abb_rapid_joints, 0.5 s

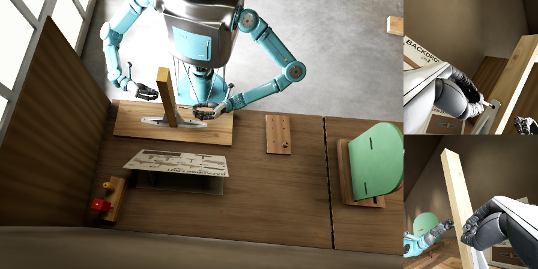R joints 34 42 -38 101 146 -38 -40, 461 -65 205, -22 95 -22, 76 31 58, 6, tips 14 35 124, 21 54 125, 5 58 125. L joints 53 66 -81 116 78 37 51, 481 141 220, 23 -97 2, -88 -22 -42, 22, tips 15 -27 124, 21 -65 125, 4 -62 126. Torso joints 290. Base. Camera 947 321 1294, -32 -10 -94, -33 95 1
T_ROB_R: MoveAbsJ [34.1,41.5,-37.9,100.9,146.1,-37.7,-39.7], vmax, fine, tool0;
T_ROB_R: g_MoveTo 5.9;
T_ROB_R: Set_thumb [14.2,35.4,123.8];
T_ROB_R: Set_index [21.4,54.4,124.6];
T_ROB_R: Set_middle [4.6,58.3,125.5];
T_ROB_L: MoveAbsJ [53.3,65.7,-80.5,116.0,78.4,37.2,51.1], vmax, fine, tool0;
T_ROB_L: g_MoveTo 22.1;
T_ROB_L: Set_thumb [15.4,-26.6,124.3];
T_ROB_L: Set_index [21.2,-65.2,125.1];
T_ROB_L: Set_middle [4.3,-62.1,125.6];
Set_torso [290.2];
Set_base [0.0,0.0,0.0];

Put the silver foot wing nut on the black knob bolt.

T_ROB_R: MoveAbsJ [35.5,24.3,-26.3,83.2,141.3,-51.0,-34.3], vmax, fine, tool0;
T_ROB_R: g_MoveTo 0.0;
T_ROB_R: Set_thumb [14.2,45.5,120.8];
T_ROB_R: Set_index [21.2,51.7,123.9];
T_ROB_R: Set_middle [4.7,51.8,122.3];
T_ROB_L: MoveAbsJ [53.3,65.8,-80.5,116.1,78.4,37.1,51.1], vmax, fine, tool0;
T_ROB_L: g_MoveTo 6.9;
T_ROB_L: Set_thumb [16.5,-43.3,120.0];
T_ROB_L: Set_index [21.2,-55.2,122.1];
T_ROB_L: Set_middle [4.7,-56.0,123.3];
